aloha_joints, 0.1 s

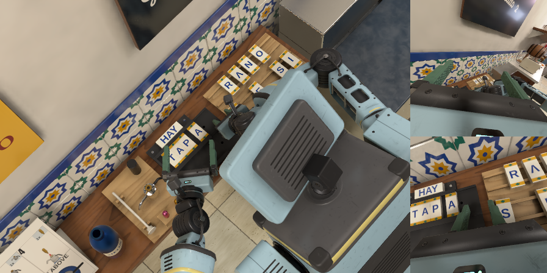R joints 102 22 -82 113 -144 96 86, 546 -50 59, 66 -3 -75, -4 -100 0, 42. L joints 34 127 19 140 0 -7 -38, 429 153 405, 72 -69 -12, -68 -73 10, 110. Torso joints 408. Base. Camera -101 394 1887, 33 -18 -93, -72 -69 -12
[0.600, 2.225, 0.338, 2.436, -0.006, -0.123, -0.666, 1.00, 1.772, 0.386, -1.431, 1.969, -2.513, 1.681, 1.505, 0.38, 0.408, 0.000, 0.000, 0.000]

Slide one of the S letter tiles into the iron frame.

[0.601, 2.226, 0.338, 2.435, -0.005, -0.123, -0.665, 1.00, 1.755, 0.498, -1.415, 2.097, -2.504, 1.709, 1.521, 0.38, 0.408, 0.000, 0.000, 0.000]
